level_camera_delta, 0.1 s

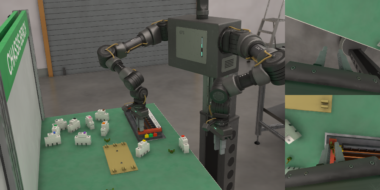R -46 825 1670, 0 100 0, -53 0 85, 14. L 302 753 1291, 0 100 0, -36 0 93, 31. Base. Camera 895, -1 35 94, 100 4 0

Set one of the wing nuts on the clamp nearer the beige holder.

R500501500500500500524 L500500500 B500500500
